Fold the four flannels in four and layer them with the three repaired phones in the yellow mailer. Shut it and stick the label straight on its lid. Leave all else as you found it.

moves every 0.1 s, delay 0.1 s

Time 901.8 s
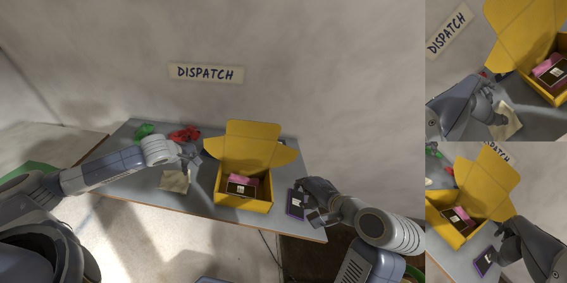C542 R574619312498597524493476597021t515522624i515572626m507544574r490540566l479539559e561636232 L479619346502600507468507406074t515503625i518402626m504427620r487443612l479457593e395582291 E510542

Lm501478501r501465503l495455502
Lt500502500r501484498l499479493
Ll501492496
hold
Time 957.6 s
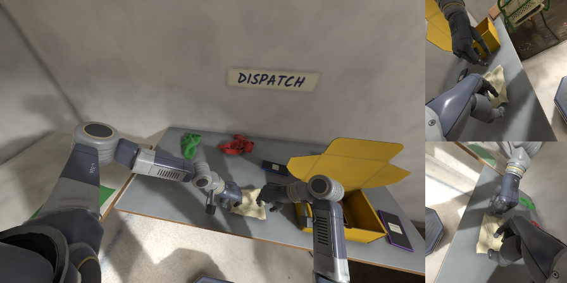C543 R554649316499600500411499545017t515525624i515569625m507544574r490540566l479539559e568634241 L520657321500600500400500494015t515474625i515433625m507456574r490460566l478461560e427566317 E510542

R499503499
hold
R500500499500500500500
hold
L500500498
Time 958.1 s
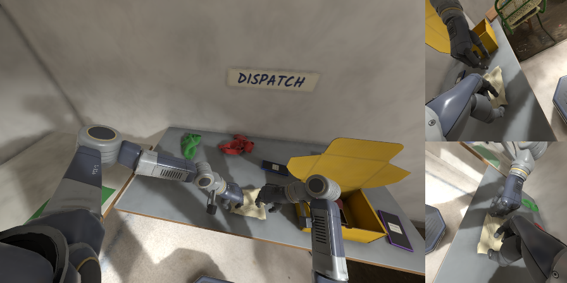C543 R553650316500600500409500542017t515525624i515569625m507544574r490540566l479539559e568634242 L522657321500600500400500496015t515474625i515433625m507456574r490460566l478461560e428568317 E510542

R499501500500499500500 L500503499e504500501
R499503500 L501506499
R498505500500499500500 L501508499
R498506500500498500500 L501509499
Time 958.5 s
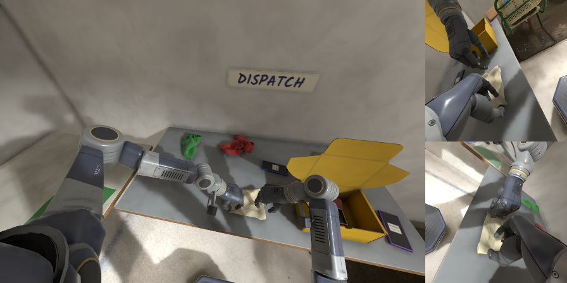C543 R553651316500600500409500541017t515525624i515569625m507544574r490540566l479539559e568634241 L522660320500600500400500496015t515474625i515433625m507456574r490460566l478461560e429569318 E510542

R497506500500498500500 L501510499
R497506500500498500500 L501510499
R498505500500498500500 L501508499
R499504500 L501507499
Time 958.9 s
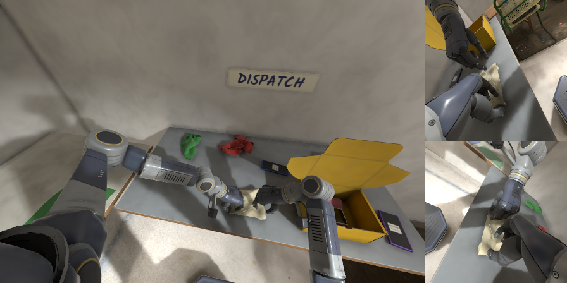C543 R552654316500600500408500538017t515525624i515569625m507544574r490540566l479539559e568634241 L522664321500600500400500496015t515474625i515433625m507456574r490460566l478461560e430572317 E510542

R499502500 L501504499
hold
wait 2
Lt500494500i500504501
hold
